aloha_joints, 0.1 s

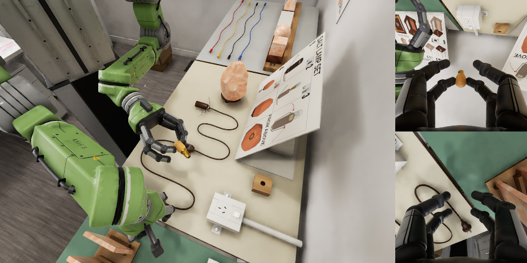R joints -17 3 54 41 137 126 -115, 520 -59 74, -7 0 -100, -4 -100 0, 36, tips 18 -26 147, 18 26 146, -18 26 146, -18 -26 146. L joints -50 -28 6 123 93 74 149, 450 79 192, 96 13 -26, -19 96 -18, 40, tips 18 28 147, 18 -28 147, -18 -16 144, -18 16 144. Torso joints 816. Base. Camera 677 -6 590, -48 32 -82, 60 80 -4
[-0.871, -0.484, 0.105, 2.144, 1.616, 1.297, 2.602, 0.32, 0.018, 0.028, 0.147, 0.018, -0.028, 0.147, -0.018, -0.016, 0.144, -0.018, 0.016, 0.144, -0.295, 0.056, 0.935, 0.708, 2.383, 2.204, -2.009, 0.29, 0.018, -0.026, 0.147, 0.018, 0.026, 0.146, -0.018, 0.026, 0.146, -0.018, -0.026, 0.146, 0.816, 0.000, 0.000, 0.000]

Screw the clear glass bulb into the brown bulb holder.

[-0.923, -0.491, 0.088, 2.128, 1.527, 1.293, 2.625, 0.32, 0.018, 0.028, 0.147, 0.018, -0.028, 0.147, -0.018, -0.003, 0.139, -0.018, 0.003, 0.139, -0.294, 0.063, 0.924, 0.707, 2.391, 2.193, -2.004, 0.28, 0.018, -0.026, 0.147, 0.018, 0.026, 0.146, -0.018, 0.026, 0.146, -0.018, -0.026, 0.146, 0.816, 0.000, 0.000, 0.000]
